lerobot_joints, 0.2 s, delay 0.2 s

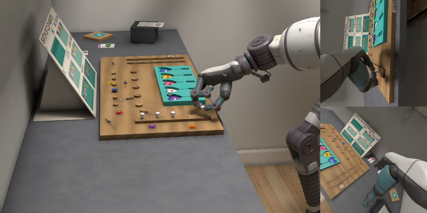R joints 26 143 -35 123 -22 7 153, 537 -546 283, 0 0 -100, 100 0 0, 119, tips 21 -14 152, 30 130 154, 6 130 155. L joints 108 50 -110 117 5 -47 34, 747 133 54, 66 29 -69, -47 88 -7, 0, tips 25 -42 134, 27 -68 136, 9 -56 79. Torso joints 442. Camera 1542 1374 696, -43 -81 -40, -88 47 0
{"right_j1.pos": 26.2, "right_j2.pos": 142.8, "right_j3.pos": -34.9, "right_j4.pos": 123.0, "right_j5.pos": -21.9, "right_j6.pos": 6.6, "right_j7.pos": 152.6, "right_grip.pos": 100, "right_thumb_x.pos": 21.3, "right_thumb_y.pos": -13.5, "right_thumb_z.pos": 151.9, "right_index_x.pos": 30.0, "right_index_y.pos": 129.6, "right_index_z.pos": 153.6, "right_middle_x.pos": 5.7, "right_middle_y.pos": 130.3, "right_middle_z.pos": 154.5, "left_j1.pos": 108.1, "left_j2.pos": 50.0, "left_j3.pos": -109.8, "left_j4.pos": 117.5, "left_j5.pos": 5.1, "left_j6.pos": -47.3, "left_j7.pos": 33.6, "left_grip.pos": 0, "left_thumb_x.pos": 24.9, "left_thumb_y.pos": -42.4, "left_thumb_z.pos": 133.7, "left_index_x.pos": 27.4, "left_index_y.pos": -67.7, "left_index_z.pos": 135.8, "left_middle_x.pos": 8.7, "left_middle_y.pos": -56.0, "left_middle_z.pos": 79.1, "t1.pos": 441.5}

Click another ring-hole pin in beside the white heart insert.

{"right_j1.pos": 26.2, "right_j2.pos": 142.8, "right_j3.pos": -34.9, "right_j4.pos": 123.0, "right_j5.pos": -21.9, "right_j6.pos": 6.6, "right_j7.pos": 152.6, "right_grip.pos": 100, "right_thumb_x.pos": 21.2, "right_thumb_y.pos": -13.5, "right_thumb_z.pos": 151.9, "right_index_x.pos": 30.0, "right_index_y.pos": 129.5, "right_index_z.pos": 153.6, "right_middle_x.pos": 5.7, "right_middle_y.pos": 130.2, "right_middle_z.pos": 154.5, "left_j1.pos": 106.8, "left_j2.pos": 49.8, "left_j3.pos": -109.6, "left_j4.pos": 117.3, "left_j5.pos": 2.4, "left_j6.pos": -48.0, "left_j7.pos": 34.0, "left_grip.pos": 0, "left_thumb_x.pos": 24.9, "left_thumb_y.pos": -45.4, "left_thumb_z.pos": 132.2, "left_index_x.pos": 28.4, "left_index_y.pos": -64.7, "left_index_z.pos": 133.8, "left_middle_x.pos": 8.7, "left_middle_y.pos": -55.0, "left_middle_z.pos": 82.1, "t1.pos": 441.6}
